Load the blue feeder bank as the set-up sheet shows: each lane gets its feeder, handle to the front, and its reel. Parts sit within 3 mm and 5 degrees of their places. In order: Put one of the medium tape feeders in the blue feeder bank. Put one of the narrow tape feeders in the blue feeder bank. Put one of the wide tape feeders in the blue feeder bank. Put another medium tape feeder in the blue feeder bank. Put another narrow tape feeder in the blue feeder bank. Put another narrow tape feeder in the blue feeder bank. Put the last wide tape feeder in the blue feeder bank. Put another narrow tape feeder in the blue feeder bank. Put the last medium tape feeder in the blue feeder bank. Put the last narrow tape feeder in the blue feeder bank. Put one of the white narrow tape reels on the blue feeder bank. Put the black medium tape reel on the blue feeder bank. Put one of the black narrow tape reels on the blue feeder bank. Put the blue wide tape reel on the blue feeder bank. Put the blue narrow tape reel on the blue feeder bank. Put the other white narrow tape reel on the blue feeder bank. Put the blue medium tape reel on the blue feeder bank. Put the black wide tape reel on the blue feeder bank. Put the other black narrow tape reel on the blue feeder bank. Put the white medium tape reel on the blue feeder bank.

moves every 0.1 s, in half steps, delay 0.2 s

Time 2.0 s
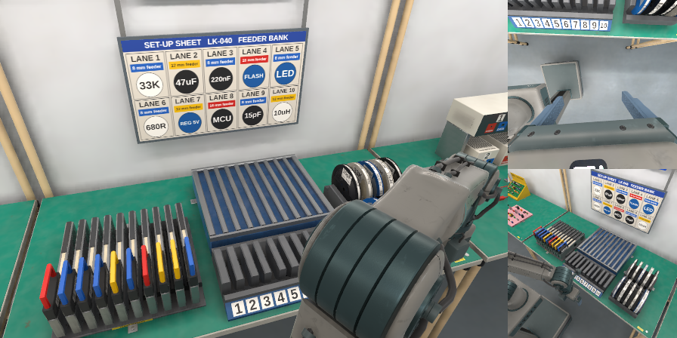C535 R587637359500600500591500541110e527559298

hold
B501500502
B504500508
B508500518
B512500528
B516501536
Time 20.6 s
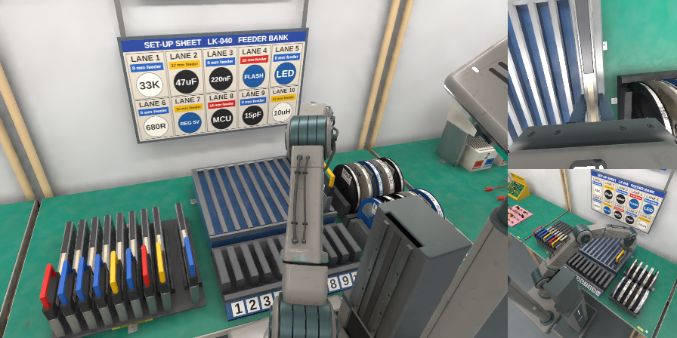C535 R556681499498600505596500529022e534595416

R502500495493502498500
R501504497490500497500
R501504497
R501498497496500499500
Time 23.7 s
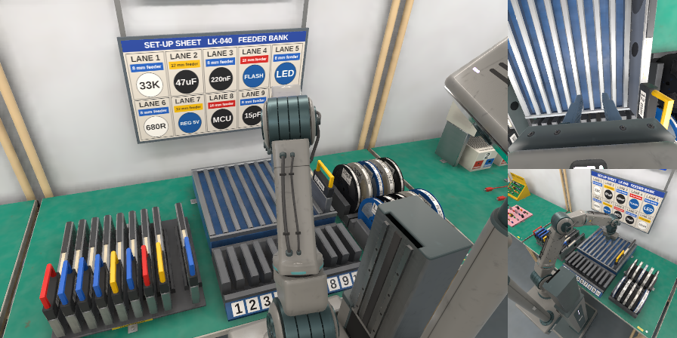C535 R523663475501600500596499528036e516573392

R413526436
R412526434
R412524434e484486468
R412526434
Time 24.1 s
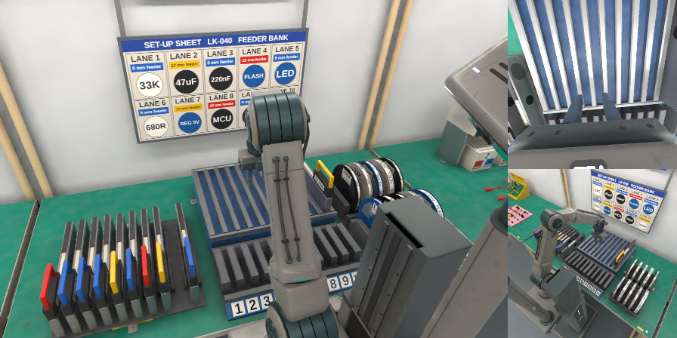C535 R504669462501600500596499528036e510569383

R413526436
R410526435499498503500
R410524435
R413524436
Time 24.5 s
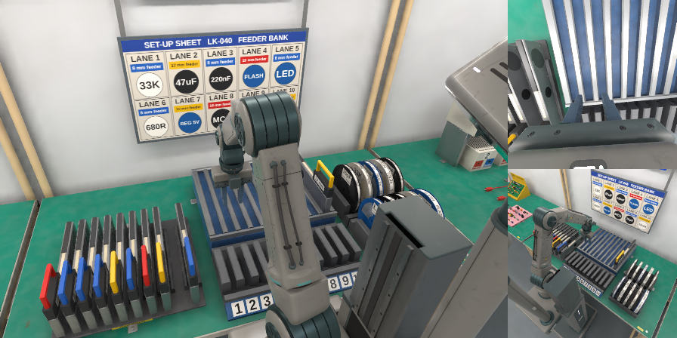C535 R487674449501600500596499528036e507567379

R413526436500500500500
R417526437
R430520447
R447514460
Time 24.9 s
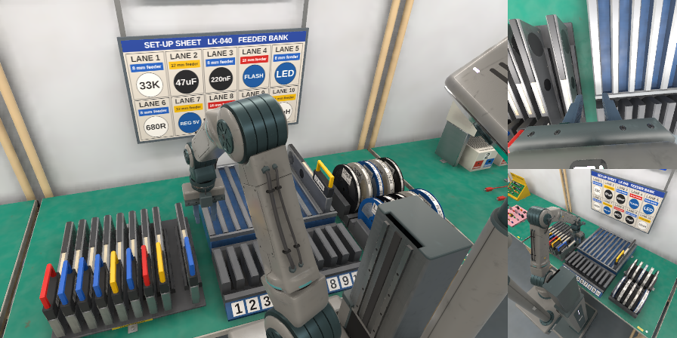C535 R466680434500600500596500529036e499567373

R471508479
hold
hold
hold
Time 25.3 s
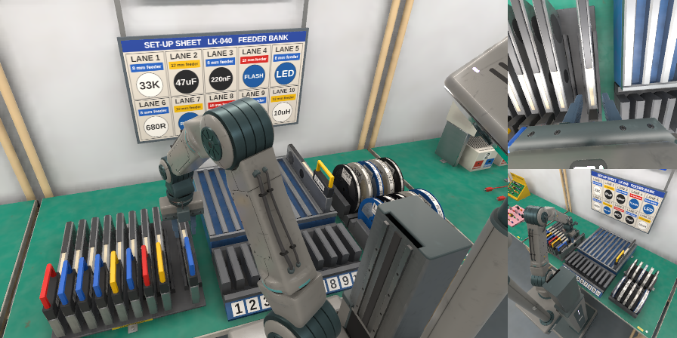C535 R456683427500600500596500529036e495568372

R500500500
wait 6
R501500502
hold
hold
hold
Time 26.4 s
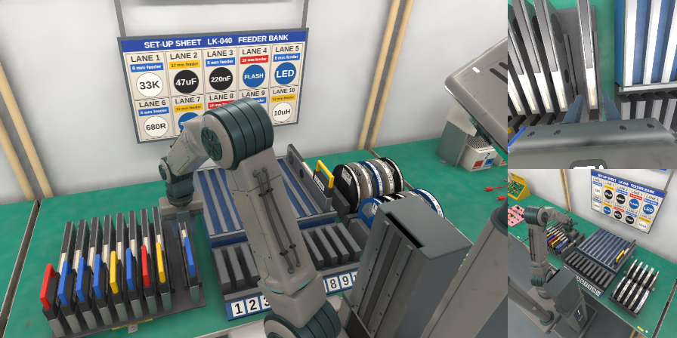C535 R457683427500600500596500529036e495568372

R499524498
R501548496
R501558497
R500552500
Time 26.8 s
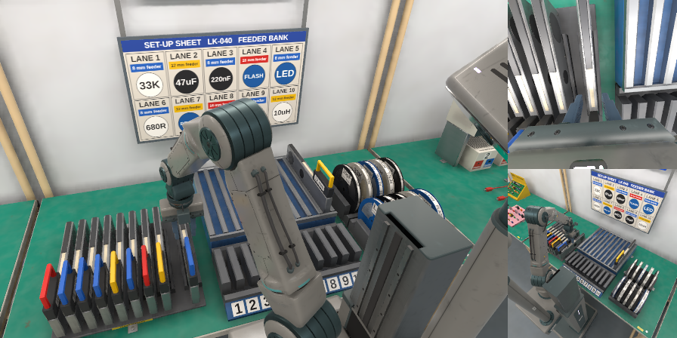C535 R457688427500600500596500529036e493570374

R500544500
R499536498
R500522500
hold
